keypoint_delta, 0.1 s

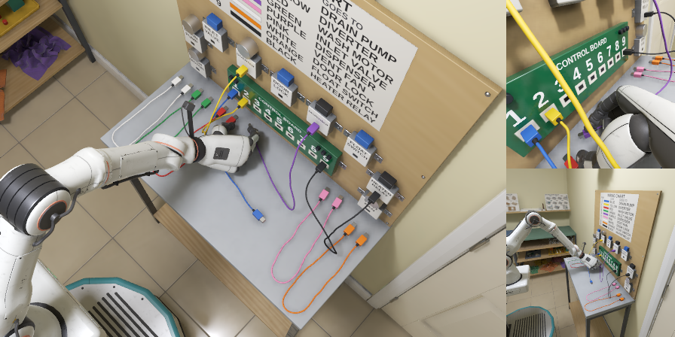R -54 1334 672, 15 70 69, 95 10 -31, 18, tips 21 38 177, 29 94 178, 3 62 105, -14 57 94, -31 56 84. Base. Camera 1368, -1 92 38, 100 1 0

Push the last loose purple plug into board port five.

R496502499499500500499500500t500500500i498500501m498500500r500500500l501500500
